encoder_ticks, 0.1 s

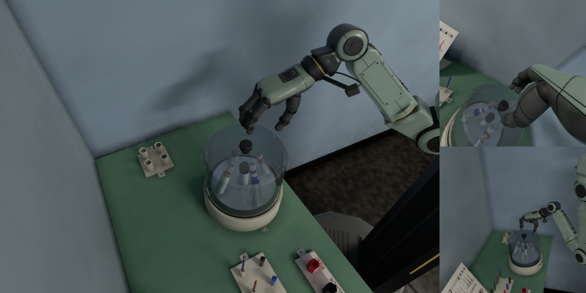R joints 2 -9 140 24 -85 -23, 479 97 1147, 23 12 -97, 84 48 26, 68, tips 19 13 149, 31 99 150, 8 100 150, -13 48 79. Torso joints 831. Base. Camera 448 626 1669, 18 -63 -76, -97 -26 -2
2067,1950,3646,2324,1081,1784,68,19,13,149,31,99,150,8,100,150,-13,48,79,831,0,0,2048

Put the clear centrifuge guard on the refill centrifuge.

2078,1949,3670,2334,1059,1788,88,19,1,149,31,110,150,8,111,150,-13,48,80,831,0,0,2048
